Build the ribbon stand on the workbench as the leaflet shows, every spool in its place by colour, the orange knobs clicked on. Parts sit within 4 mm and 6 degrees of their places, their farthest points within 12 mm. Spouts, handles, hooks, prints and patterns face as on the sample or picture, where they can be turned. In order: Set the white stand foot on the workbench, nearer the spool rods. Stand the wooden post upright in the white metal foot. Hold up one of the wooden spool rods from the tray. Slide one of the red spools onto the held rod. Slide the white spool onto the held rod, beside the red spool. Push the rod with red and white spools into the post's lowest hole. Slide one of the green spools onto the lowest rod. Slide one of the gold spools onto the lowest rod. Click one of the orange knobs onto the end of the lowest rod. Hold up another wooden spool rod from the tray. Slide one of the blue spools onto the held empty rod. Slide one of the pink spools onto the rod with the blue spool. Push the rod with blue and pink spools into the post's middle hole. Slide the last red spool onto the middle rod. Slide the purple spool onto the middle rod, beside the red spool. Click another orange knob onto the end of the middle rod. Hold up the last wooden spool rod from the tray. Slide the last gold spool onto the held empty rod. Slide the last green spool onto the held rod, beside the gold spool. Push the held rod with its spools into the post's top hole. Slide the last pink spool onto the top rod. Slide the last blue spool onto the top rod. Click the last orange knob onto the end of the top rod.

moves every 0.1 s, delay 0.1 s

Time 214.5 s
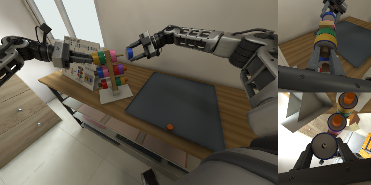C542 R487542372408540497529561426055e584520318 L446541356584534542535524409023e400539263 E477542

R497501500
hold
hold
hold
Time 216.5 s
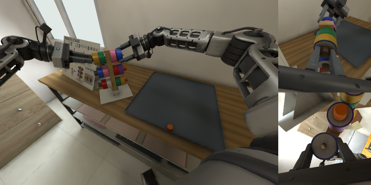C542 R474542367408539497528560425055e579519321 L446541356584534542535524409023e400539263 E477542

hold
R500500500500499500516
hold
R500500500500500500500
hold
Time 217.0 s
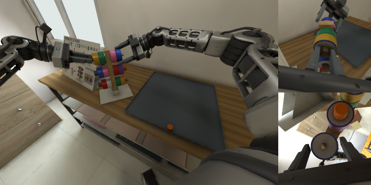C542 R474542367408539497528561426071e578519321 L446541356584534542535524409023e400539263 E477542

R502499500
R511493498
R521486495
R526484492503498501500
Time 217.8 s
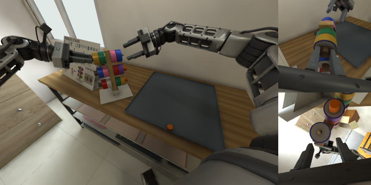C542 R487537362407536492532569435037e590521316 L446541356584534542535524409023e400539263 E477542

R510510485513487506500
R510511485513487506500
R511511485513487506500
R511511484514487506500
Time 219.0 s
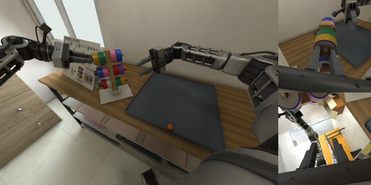C542 R500550343413526459527596503037e596533312 L446541356584534542535524409023e400539263 E477542

R512512485513487506500e502504498
R512513485513487506500e502504498
R512513485513487506500e502504498
R512512485514487506500e503501498
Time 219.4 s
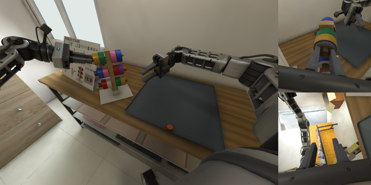C542 R505555337419528448516595526037e597535311 L446541356584534542535524409023e400540263 E477542

R512512485514487506500e503503497
R512512486513487506500e503503497
R512512486513487506500
R512513486513487506500
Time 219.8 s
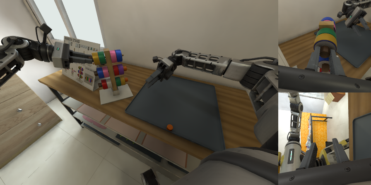C542 R511561330429533438498587549037e598536310 L446541356584534542535524409023e400540263 E477542

R512512485513487506500
R512513485514488506500
R512513486514488506500
R512512487513487506500
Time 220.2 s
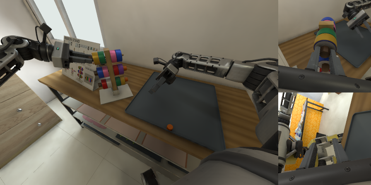C542 R516566324436539433482577562037e600536308 L446541356584534542535524409023e400539263 E477542

R512512487513487506500
R512513487513487505500
R512513487514487505500
R512513487514487506500
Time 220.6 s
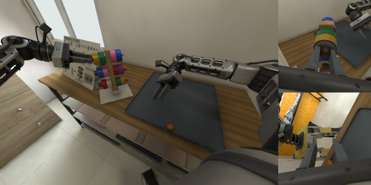C542 R521571318446547431463561570037e602537306 L446541356584534542535524409023e400539263 E477542

R512513487513488506500
R512513487513488506500
R512513487513487506500
R511513487513487506500
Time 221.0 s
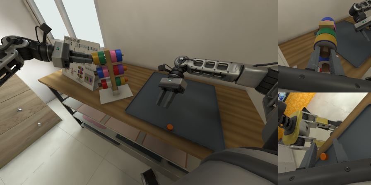C542 R526577313454557432445542572037e606536303 L446541356584534542535524409023e400539263 E477542

R511513488513487506500
R512513488513487506500
R512513488514488506500
R511512488514488506500
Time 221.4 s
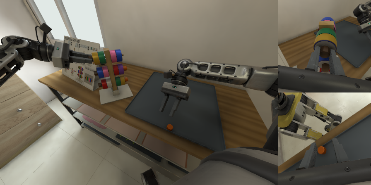C542 R532583307462567437427520565037e610535298 L446541356584534542535524409023e400539263 E477542

R511512489513488505500
R510511490511489505500
R508508492508491504500
R504504496505495502500
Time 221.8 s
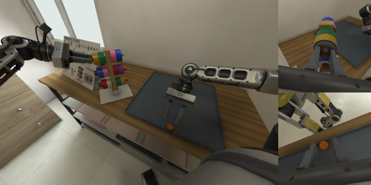C542 R536588303466575443417504555037e613534294 L446541356584534542535524409023e400539263 E477542

hold
R500500500
hold
R500501500
R499505499
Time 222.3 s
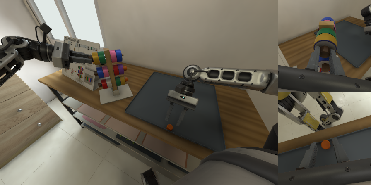C542 R537589301467577445414500552037e614534292 L446541356584534542535524409023e400539263 E477542

R499511498
R499515498
R499517497
R499516497
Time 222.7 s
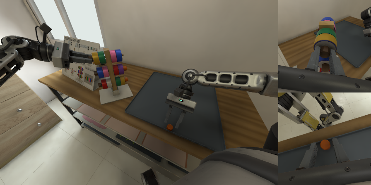C542 R536594301467577445414500552037e614534293 L446541356584534542535524409023e400539263 E477542

R499513498
R500507499
hold
hold
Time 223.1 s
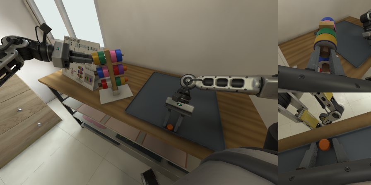C542 R536598300467577445414500552037e613536294 L446541356584534542535524409023e400539263 E477542

R500500500500500500462
hold
hold
hold
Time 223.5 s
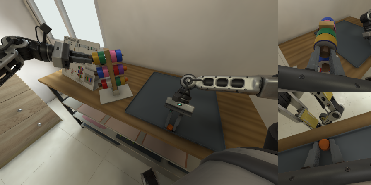C542 R536598300467577445414500552024e613536293 L446541356584534542535524409023e400539263 E477542

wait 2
R499490500
R499480501499500500500
R497474504497501501500
R492472510494503503500
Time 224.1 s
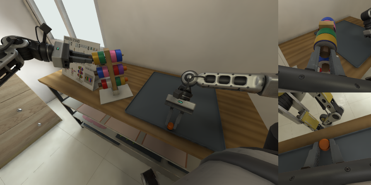C542 R536593300467576444415500552024e614535293 L446541356584534542535524409023e400539263 E477542

R486475517489505504500e491499514
R483479522486506506500e485504519
R481481525484506507500e483508520
R480482525484507508500e482510519
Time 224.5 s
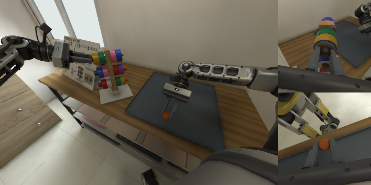C542 R530582308457563435419504558024e610535298 L446541356584534542535524409023e400539263 E477542

R479481526485507509500e482508518
R480482526485508509500
R480482527486508509500
R480482527486508510500
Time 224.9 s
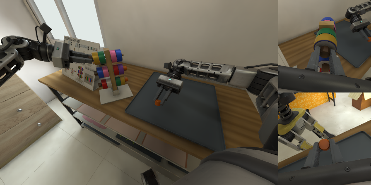C542 R521574319443541429425508565024e602539306 L446541356584534542535524409023e400539263 E477542

R480481527487508511500
R481481527487508512500
R481482527488508512500
R481482527488509512500
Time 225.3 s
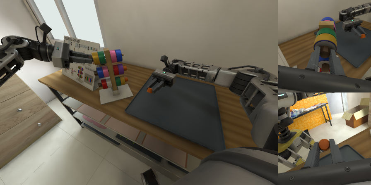C542 R513566331430516430431510572024e594543311 L446541356584534542535524409023e400539263 E477542

R481482527488509512500
R482482527489509513500
R482482527489509513500
R483482527490509513500e481508507
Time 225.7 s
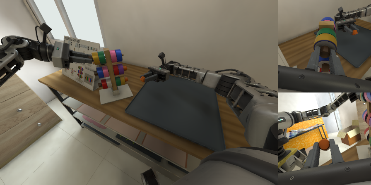C542 R504558344420488441440510579024e584550316 L446541356584534542535524409023e400539263 E477542

R483482527490509513500
R484482528491510514500
R484483528491510514500
R485483527491510514500
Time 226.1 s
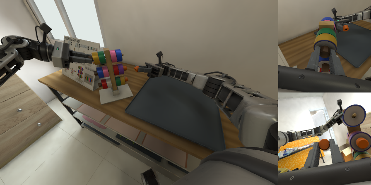C542 R498551355418467453448510585024e577553318 L446541356584534542535524409023e400539263 E477542

R485484527491510514500
R485484527492510514500
R485485524492509513500
R485487521493509511500
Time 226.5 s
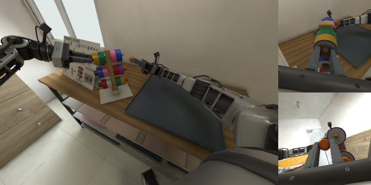C542 R491544366421446470458511590024e567557319 L446541356584534542535524409023e400539263 E477542

R486491514495507508500
R488494507497504505500
R493497502
hold
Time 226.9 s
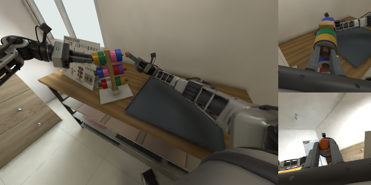C542 R486540371426436481464514592024e559560319 L446541356584534542535524409023e400539263 E477542

hold
R497500499
R495500498
R493500496
R492500496
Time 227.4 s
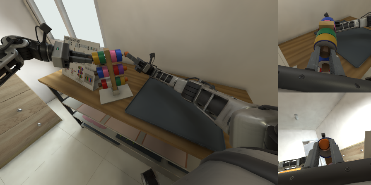C542 R484540371426436481464514592024e558560319 L446541356584534542535524409023e400539263 E477542

R491500496
R491500497 L501500500
R491500497 L504500501
R491500496 L508500503
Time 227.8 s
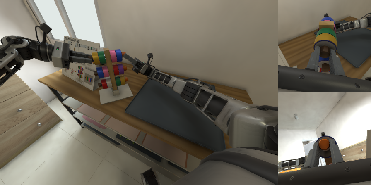C542 R481540369426436481464514592024e557561319 L446541356584534542535524409023e400539263 E477542

R489500495 L511500503
R488500494 L514500504
R487500493501499499500 L514500504
hold
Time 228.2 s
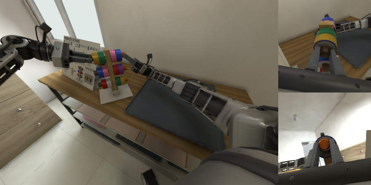C542 R481540370426435482466514593024e557561319 L446541356584534542535524410023e400539263 E477542

R488499493
Re498495502
hold
hold
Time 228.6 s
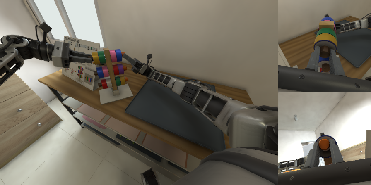C542 R480540370426435482466514593024e557561319 L446541356584535542535524410023e400539263 E477542

R491499495 L510500502
R494499496 L507500500
R498499497 L503500499
R501499499 L500500498
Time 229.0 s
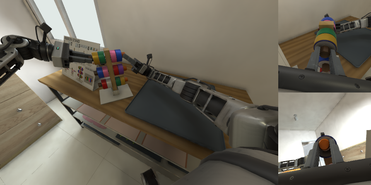C542 R480541369426435481465513593024e557560319 L446541356584534542535524410023e400539263 E477542

R502500500 L499500499
hold
hold
R502500499 L499500498
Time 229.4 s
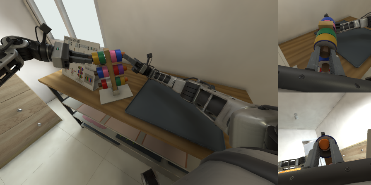C542 R481540369426436481464513592024e557560319 L446541356584534542535524410023e400540263 E477542

R501500498 L500500498
R501500498 L500500497
R501500498 L501500498
hold
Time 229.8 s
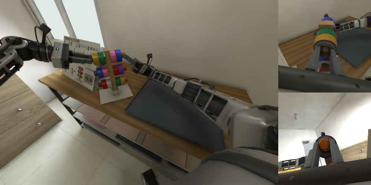C542 R481540368426436481464513593024e559560319 L446541355584534542535524410023e399540262 E477542

R500500500 L500500501
R500500501
hold
hold
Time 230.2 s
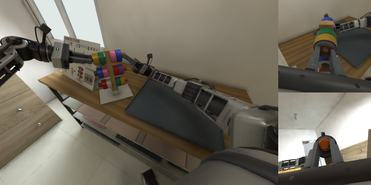C542 R481540369426436481465513593024e559560319 L446541355584534541535524409023e399540262 E477542

hold
hold
R500500501500499500522 L500500500500499500524
hold
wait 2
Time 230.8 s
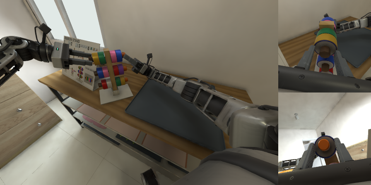C542 R481540369426436480464513592046e558560319 L446541355584534542536524410047e399540262 E477542

R501500500 L499500499
R509504502 L491498496
R518508506 L482495492
R527513510 L473492488
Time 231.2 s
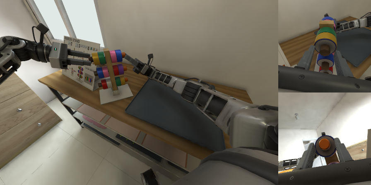C542 R485542370426436480464513592046e558560319 L443540353584534542536524410047e397540260 E477542

R533515512500501500540 L468489485500500500540
R536517513500501500540 L466484484500500500540
R535516512500501500529 L468482485500501500540
R528513507500500500500 L475484488500501500510
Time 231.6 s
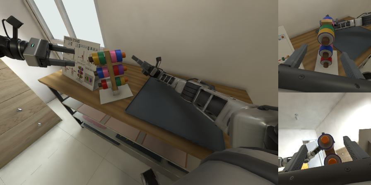C542 R497548375425436481465513593090e558560319 L430535348584534542536524410089e393538256 E477542

R521509503 L482487491
R514506500e471492503 L488490494
R507503499e476493502 L493495497
R501500499e490497501 L498499499
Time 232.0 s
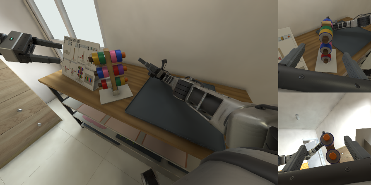C542 R506552376425436481465513593090e547558320 L423530344584534542535524410090e391534254 E477542

hold
hold
hold
hold
